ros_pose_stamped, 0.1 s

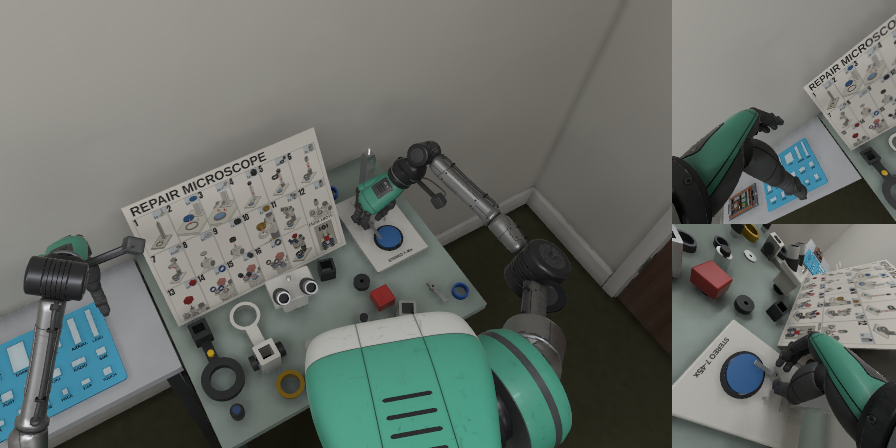R 582 -281 48, 13 0 -99, 1 100 0, 19, tips 15 30 124, 24 64 126, 6 64 125, -10 40 66, -22 39 59. L 540 296 341, 0 0 -100, -100 0 0, 96, tips 15 12 123, 21 -106 124, 4 -106 125, -13 -107 122, -28 -104 102. Base. Camera -44 184 1229, 47 -27 -84, -48 -88 2
right_pose: {position: {x: 0.5822, y: -0.2810, z: 0.0480}, orientation: {x: 0.007, y: 0.998, z: 0.000, w: 0.068}}
right_gripper: {position: 0.0189}
right_thumb: {thumb_x: 0.0148, thumb_y: 0.0299, thumb_z: 0.1243}
right_index: {index_x: 0.0238, index_y: 0.0641, index_z: 0.1257}
right_middle: {middle_x: 0.0063, middle_y: 0.0636, middle_z: 0.1255}
right_ring: {ring_x: -0.0096, ring_y: 0.0404, ring_z: 0.0663}
right_little: {little_x: -0.0217, little_y: 0.0391, little_z: 0.0595}
left_pose: {position: {x: 0.5404, y: 0.2960, z: 0.3409}, orientation: {x: 0.707, y: -0.707, z: 0.000, w: 0.000}}
left_gripper: {position: 0.0960}
left_thumb: {thumb_x: 0.0151, thumb_y: 0.0120, thumb_z: 0.1231}
left_index: {index_x: 0.0211, index_y: -0.1057, index_z: 0.1242}
left_middle: {middle_x: 0.0040, middle_y: -0.1062, middle_z: 0.1253}
left_ring: {ring_x: -0.0125, ring_y: -0.1069, ring_z: 0.1215}
left_little: {little_x: -0.0281, little_y: -0.1044, little_z: 0.1022}
base: {forward: 0.0000, left: 0.0000, turn_left: 0.000}

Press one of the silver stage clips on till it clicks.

right_pose: {position: {x: 0.5827, y: -0.2815, z: 0.0475}, orientation: {x: 0.007, y: 0.998, z: 0.000, w: 0.067}}
right_gripper: {position: 0.0188}
right_thumb: {thumb_x: 0.0154, thumb_y: 0.0303, thumb_z: 0.1244}
right_index: {index_x: 0.0238, index_y: 0.0641, index_z: 0.1256}
right_ring: {ring_x: -0.0097, ring_y: 0.0404, ring_z: 0.0664}
right_little: {little_x: -0.0215, little_y: 0.0390, little_z: 0.0594}
left_pose: {position: {x: 0.5402, y: 0.2959, z: 0.3409}, orientation: {x: 0.707, y: -0.707, z: 0.000, w: 0.000}}
base: {forward: 0.0000, left: 0.0002, turn_left: 0.001}
